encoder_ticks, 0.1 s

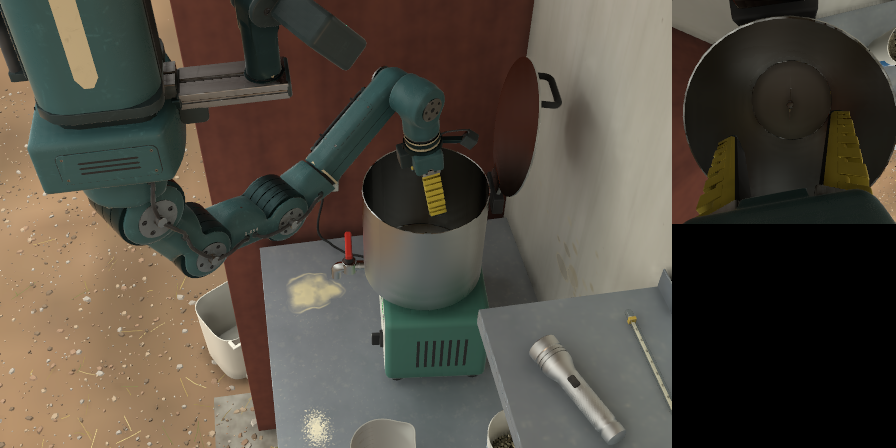R joints -33 27 38 54 0 -111 28, 478 239 424, 12 8 -99, 9 -99 -6, 92. Torso joints 661. Base. Camera 202 -898 1553, 6 69 -72, 99 -13 -4
1671,2352,2480,2667,2046,787,2365,92,661,0,0,2048

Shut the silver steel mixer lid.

1669,2319,2543,2744,2037,770,2388,92,661,0,0,2048
